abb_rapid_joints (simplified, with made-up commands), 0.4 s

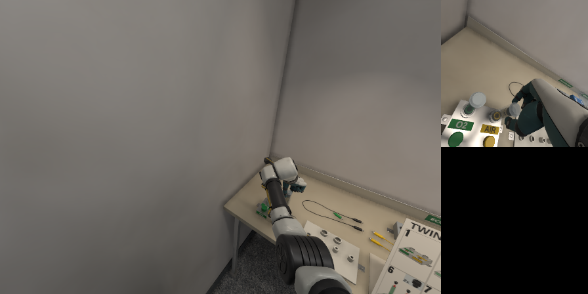R joints 56 -7 39 -34 -74 56, 686 -231 153, -1 1 -100, 67 -74 -1, 18, tips 15 24 124, 15 69 125, 7 45 69, -10 42 62, -22 41 56. Torso joints 439. Base. Camera 84 10 719, 86 12 -49, 14 -99 0
MoveAbsJ [56.0,-7.0,39.3,-33.5,-73.8,55.9], v10, fine, tool0;
g_MoveTo 18.2;
Set_thumb [15.4,23.7,124.2];
Set_index [15.4,68.5,125.2];
Set_middle [6.7,45.2,69.1];
Set_ring [-9.7,41.5,61.8];
Set_little [-22.1,40.6,55.8];
Set_torso [439.4];
Set_base [0.0,0.0,0.0];

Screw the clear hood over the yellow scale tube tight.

MoveAbsJ [56.0,-7.0,39.2,-33.5,-73.8,55.9], v10, fine, tool0;
g_MoveTo 8.5;
Set_thumb [-2.6,31.2,123.7];
Set_index [32.0,61.0,124.8];
Set_middle [6.7,45.3,69.5];
Set_ring [-9.7,41.5,61.5];
Set_little [-21.8,40.6,55.4];
Set_base [0.0,0.2,0.0];
